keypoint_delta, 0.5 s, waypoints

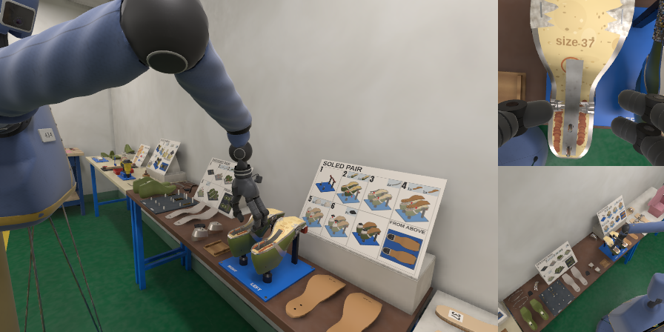R 7 366 818, 12 99 11, 66 0 -75, 61, tips 0 -39 166, 15 47 173, -15 43 172. Base. Camera 537, 1 19 98, 100 -3 0

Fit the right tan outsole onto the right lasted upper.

R588449392563502529596451466t500477511i500513505m500517506 B500500500
